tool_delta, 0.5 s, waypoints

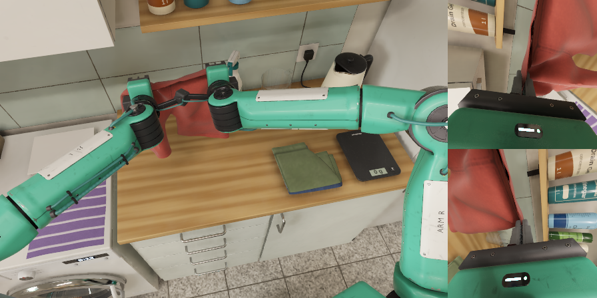R -40 547 614, -19 33 92, -6 -94 33, 3. L -213 552 575, -20 34 92, 8 94 -33, 4. Base. Camera 1871, -1 83 56, 100 2 0

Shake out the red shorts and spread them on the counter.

R514483520502500500497 L485517519495500500496 B499500500
